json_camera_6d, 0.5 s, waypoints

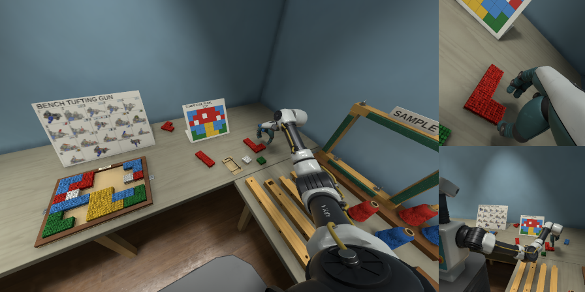R 250 -38 821, -4 72 69, -53 -60 59, 49, tips 15 15 124, 24 79 125, 6 79 125, -10 40 66, -21 39 59. Base. Head -26 38. Camera 600, 5 -72 -69
{"arm": {"position": [0.250, -0.038, 0.821], "rotation": [-0.845, 0.344, -0.409, -0.533, -0.604, 0.592], "gripper": 0.049, "thumb": [0.015, 0.015, 0.124], "index": [0.024, 0.079, 0.125], "middle": [0.006, 0.079, 0.125], "ring": [-0.010, 0.040, 0.066], "little": [-0.021, 0.039, 0.059]}, "base": [0.000, 0.000, 0.000], "head": [-0.449, 0.659]}

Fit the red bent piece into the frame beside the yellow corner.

{"arm": {"position": [0.246, -0.006, 0.850], "rotation": [-0.846, 0.343, -0.409, -0.532, -0.605, 0.592], "gripper": 0.049, "thumb": [0.015, 0.015, 0.124], "index": [0.024, 0.078, 0.125], "middle": [0.006, 0.078, 0.126], "ring": [-0.010, 0.040, 0.066], "little": [-0.021, 0.039, 0.059]}, "base": [0.000, 0.000, 0.000], "head": [-0.449, 0.658]}
